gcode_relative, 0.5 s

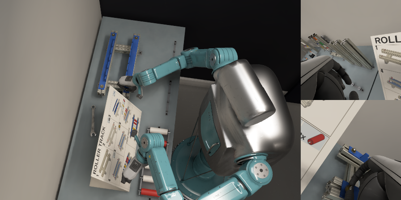R 465 -331 857, 1 0 -100, 84 -54 0, 2, tips 16 34 106, 19 58 107, 6 45 63. L 492 147 1049, 0 0 -100, -70 -71 0, 9, tips 18 -30 106, 18 -64 108, 6 -44 74. Base. Camera 510 421 2365, -10 -41 -91, -99 14 4

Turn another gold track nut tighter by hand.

T1 G91 G1 X0.6 Y-0.7 Z5.9 A-0.3 B-0.2 C2.7 S4.7
T1 M100 (thumb) -4.9 -19.2 10.0
T1 M100 (index) -3.1 17.5 8.7
T2 G91 G1 X0.0 Y0.0 Z0.0 A0.0 B0.0 C0.0 S9.2
